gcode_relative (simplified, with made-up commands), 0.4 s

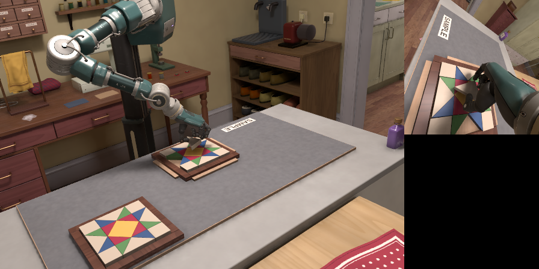R 269 -329 64, 0 0 -100, 90 44 0, 24, tips 16 19 107, 16 74 108, 6 43 69, -10 41 61, -21 39 56. Base. Camera 631 -1502 664, -25 87 -42, 97 23 -9

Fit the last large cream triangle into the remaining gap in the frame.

G91 G1 X-32.2 Y-45.5 Z-4.3 A0.0 B0.1 C11.8 S21.4
